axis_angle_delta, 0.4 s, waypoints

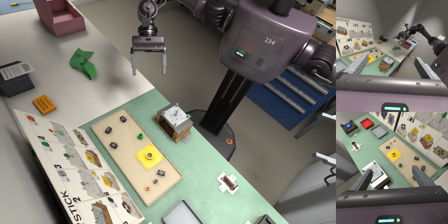R 477 -262 253, 55 53 -65, 65 -76 -7, 94. L 432 286 344, 20 -98 -7, -93 -21 28, 110. Base. Camera 927 40 756, -55 -24 -80, -56 81 15

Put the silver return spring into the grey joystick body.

right position: 7.0 7.0 -6.0; rotation: -0.49 0.46 -0.74 9.9; gripper: 3.0
left position: 0.0 0.0 0.0; rotation: -0.23 -0.89 -0.40 0.1
base: 0.0 0.0 0.0
